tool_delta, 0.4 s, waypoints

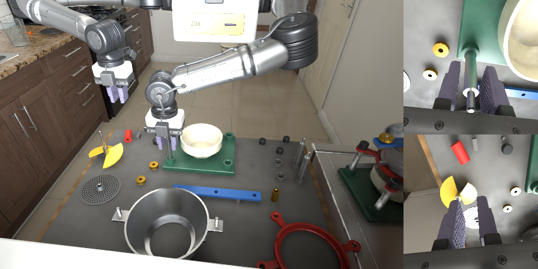R -248 351 645, 0 100 0, 99 0 -12, 19. L -97 445 541, 1 100 0, 99 -1 -12, 28. Base. Camera 549, 0 61 79, 100 0 0

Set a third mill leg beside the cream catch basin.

R500500500 L501510443500500500506 B500500500
